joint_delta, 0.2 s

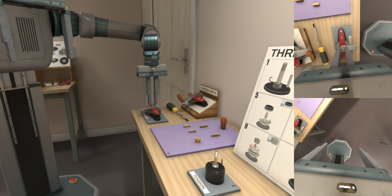R joints 99 20 -80 121 -76 97 -78, 442 -23 286, 0 0 -100, 0 -100 0, 128. L joints 76 71 -92 122 78 -80 18, 464 396 62, 0 0 -100, -57 -82 0, 17. Torso joints 704. Base. Camera 958 -209 289, -64 73 -26, 76 65 -4

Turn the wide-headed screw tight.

L503500496500502501860500 B500500500
